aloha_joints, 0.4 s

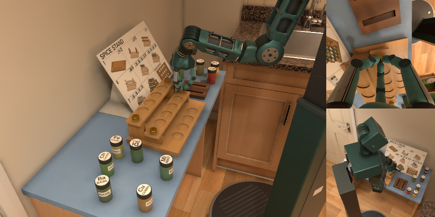R joints -54 7 99 -33 -84 -125, 347 266 95, -1 -1 -100, -100 7 1, 8, tips 0 -12 153, 12 7 152, -11 6 152. Torso joints 829. Base. Camera -496 797 680, 73 -38 -57, -48 -88 -3
[-0.941, 0.122, 1.724, -0.578, -1.462, -2.183, 0.06, 0.000, -0.012, 0.153, 0.012, 0.007, 0.152, -0.011, 0.006, 0.152, 0.829, 0.000, 0.000, 0.000]

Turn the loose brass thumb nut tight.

[-0.860, 0.050, 1.779, -0.300, -1.200, -2.680, 0.06, 0.000, -0.012, 0.153, 0.011, 0.007, 0.153, -0.011, 0.006, 0.153, 0.829, 0.000, 0.000, 0.000]
